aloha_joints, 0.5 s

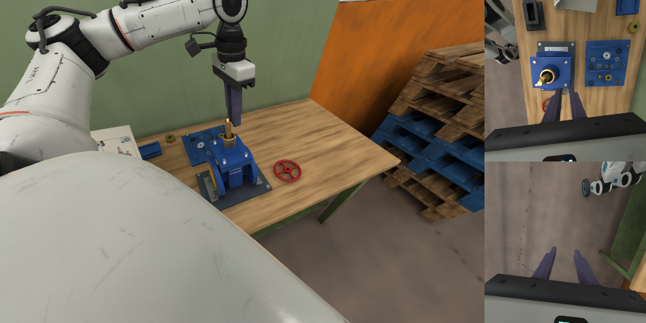R joints -8 125 0 72 125 -92 9, 382 -588 1128, 0 0 -100, 40 92 0, 45. L joints 111 64 -96 102 102 -101 21, 437 341 1043, 0 0 -100, 30 95 0, 19. Torso joints 364. Base. Head 40 49. Camera 130 50 1330, 50 43 -75, 64 -76 0
[1.941, 1.112, -1.679, 1.778, 1.778, -1.755, 0.373, 0.15, -0.145, 2.178, 0.008, 1.250, 2.190, -1.613, 0.155, 0.35, 0.364, 0.000, 0.000, 0.000, 0.700, 0.850]

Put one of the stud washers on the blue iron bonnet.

[1.878, 1.138, -1.696, 1.815, 1.732, -1.688, 0.375, 0.13, -0.145, 2.178, 0.008, 1.250, 2.189, -1.613, 0.155, 0.35, 0.364, 0.000, 0.000, 0.000, 0.700, 0.850]
